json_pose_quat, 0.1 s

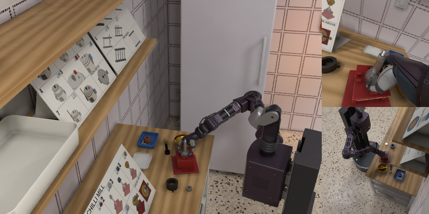R 467 -129 85, 2 40 -92, 100 7 5, 36, tips 14 15 104, 20 64 105, 6 63 105, -9 36 47, -18 35 43. Base. Camera -122 1212 1281, 40 -74 -53, -89 -46 -3
{"arm": {"position": [0.467, -0.129, 0.085], "rotation": [0.132, -0.665, -0.718, -0.156], "gripper": 0.036, "thumb": [0.014, 0.015, 0.104], "index": [0.020, 0.064, 0.105], "middle": [0.006, 0.063, 0.105], "ring": [-0.009, 0.036, 0.047], "little": [-0.018, 0.035, 0.043]}, "base": [0.000, 0.000, 0.000]}

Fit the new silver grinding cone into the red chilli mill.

{"arm": {"position": [0.467, -0.130, 0.085], "gripper": 0.021, "thumb": [0.014, 0.027, 0.102], "index": [0.019, 0.059, 0.104], "middle": [0.006, 0.057, 0.103], "ring": [-0.009, 0.035, 0.047]}}
